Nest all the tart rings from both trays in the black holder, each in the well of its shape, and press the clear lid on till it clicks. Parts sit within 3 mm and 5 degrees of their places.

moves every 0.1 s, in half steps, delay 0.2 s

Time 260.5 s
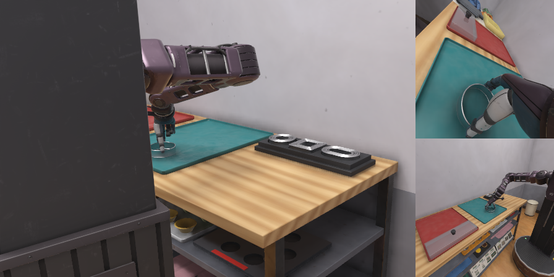C516 R457593567500600499488501599081t513494604i520587605m505587606r491534553l482533548e513528507

R550418495500508500500r500500498l500500498
R583448492500512500500
R607480492500516500500r500500498l500500498
R617496490500518500500e531454438
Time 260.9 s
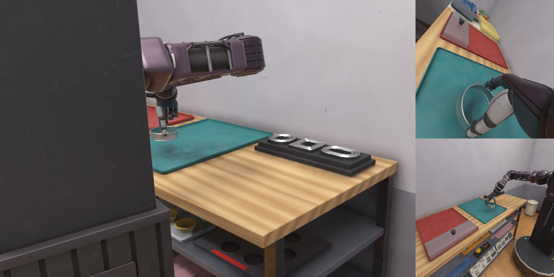C516 R464579567500600500491500600081t512493604i520587605m505587606r492534551l482534546e518520500

R619500490500518500500e525460441
R617500490500518500500r500501498l500501499e521462443
R617500490500518500500e515466453
R619498490500518498500
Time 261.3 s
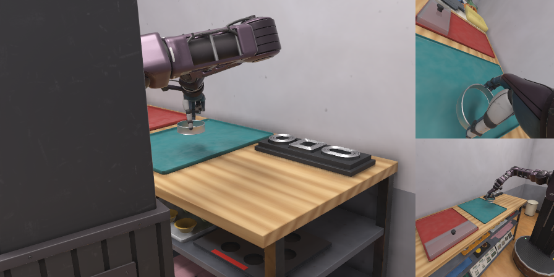C516 R486578565499600500503500600081t512493604i520587605m505587606r492534549l482534544e524511489

R619498490500518498500
R619498490500518498500
R617498490500518500500
R617498490500518500500
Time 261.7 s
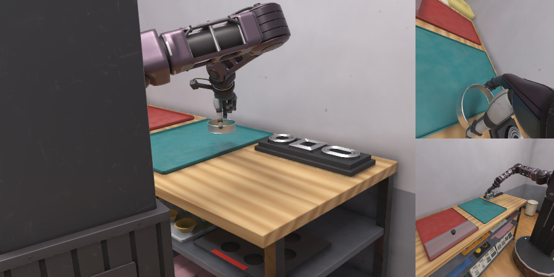C516 R509578564500600500515500599081t512493604i520587605m505587606r492535548l482535543e525506481

R617500490500518500500
R617498492500518498500
R604500494500516498500
R588500495500512498500
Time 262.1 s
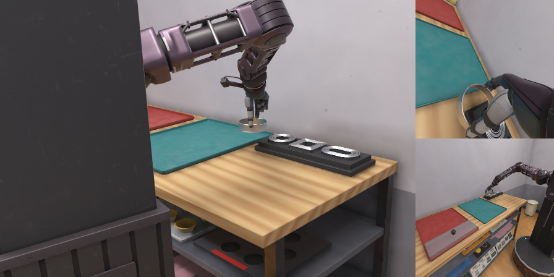C516 R533578562499600500527501596081t512493604i520587605m505587606r492535548l482535543e526504479

R560502495500508498500
R530502496
R506504498
hold
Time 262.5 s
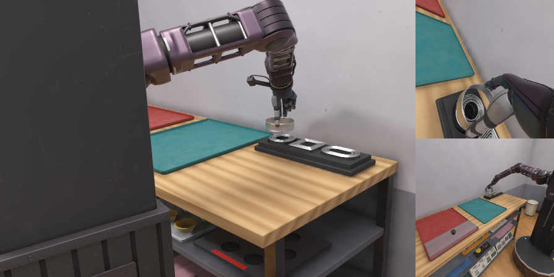C516 R549579561500600500534501594081t512493604i520587605m505587606r492535548l482535543e526507480

hold
hold
hold
hold
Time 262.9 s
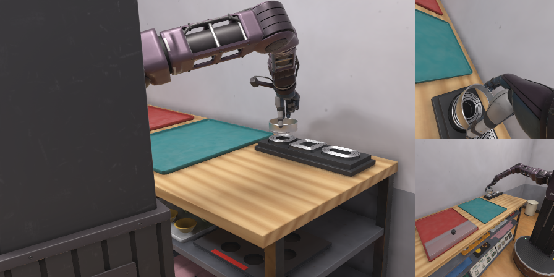C516 R549579561500600500534500594081t512493604i520587605m505587606r492535548l482535543e526507480

R494498500
hold
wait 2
R492512502498500494500
R488524505495500488500
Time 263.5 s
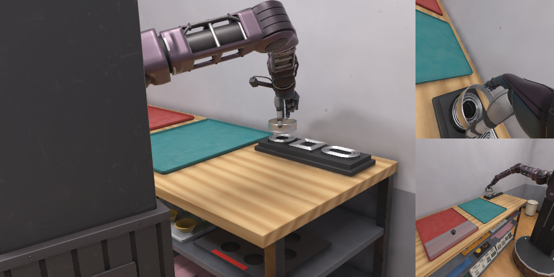C516 R549579561500600500534500594081t512493604i520587605m505587606r492535548l482535543e526507480

R488530505495500488500
R492524502
R496518500
R498512498
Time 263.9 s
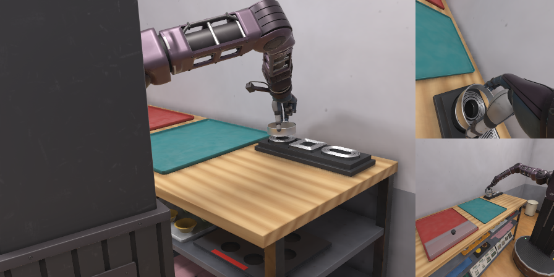C516 R548583562506600497534501594081t512493604i520587605m505587606r492535548l482535543e525507483

R500506498
R500504498
R498504498
R496508500
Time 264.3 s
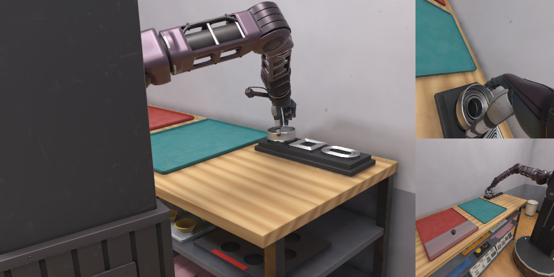C516 R548586561506600497534501594081t512493604i520587605m505587606r492535548l482535543e525508484

R496506500
hold
hold
hold
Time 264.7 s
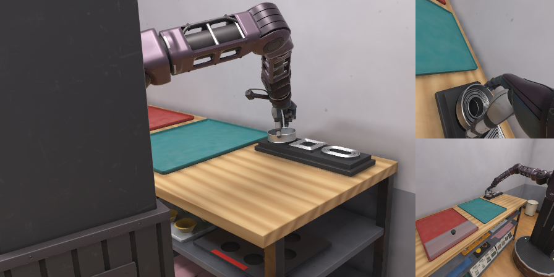C516 R548587561506600497534501594081t512493604i520587605m505587606r492535548l482535543e525508485

R498500498i500491502r500501499l500501499
R498502498
R498504498
R498506500
